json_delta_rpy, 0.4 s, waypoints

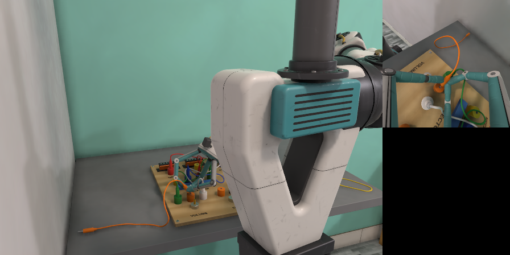R 426 7 33, -9 67 -74, 99 13 0, 5, tips 0 -11 165, 4 7 166, -4 7 166. Base. Camera -316 320 516, 86 -40 -31, -43 -90 -1

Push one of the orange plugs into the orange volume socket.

{"arm": {"position": {"x": -0.1, "y": -4.2, "z": -1.1}, "rotation": {"roll": -0.3, "pitch": 0.1, "yaw": 0.0}, "grip": 0.02, "thumb": {"thumb_x": 0.0, "thumb_y": 14.1, "thumb_z": -7.8}, "index": {"index_x": -13.4, "index_y": -12.2, "index_z": -10.7}, "middle": {"middle_x": 11.6, "middle_y": -10.8, "middle_z": -10.2}}, "base": {"forward": 0.2, "left": -0.1, "turn_left": 0.0}}
